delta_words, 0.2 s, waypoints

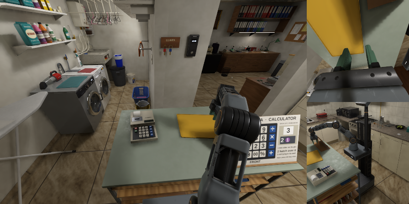R 408 483 533, 0 100 0, -1 0 -100, 40. Base. Camera 702, 0 57 82, 100 0 0

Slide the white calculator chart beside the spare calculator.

R right 23 up 57 near 16 ccw 2 B500500500
